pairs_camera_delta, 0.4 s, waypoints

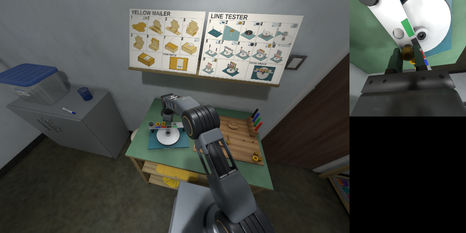R -38 35 836, 0 67 74, -25 71 -65, 29. Base. Camera 774, 0 -67 -74

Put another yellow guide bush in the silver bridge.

position x=+0 y=+2 z=+3 rotation rx=+0.1 ry=-16.6 rz=-18.4 grip=-10 | base forward=+0 left=+0 turn_left=+0.0
